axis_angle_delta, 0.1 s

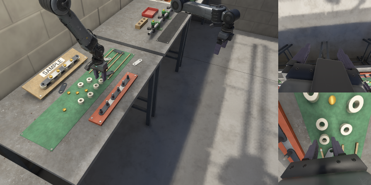R 35 -396 893, 0 0 -100, -96 -27 0, 45. L 526 185 1041, 0 0 -100, 0 -100 0, 94. Base. Camera 831 -975 1726, -45 54 -71, 76 65 2

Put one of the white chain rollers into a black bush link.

right position: 0.1 -0.1 -0.3
left position: 0.0 0.0 0.0
base: 0.0 0.0 0.0
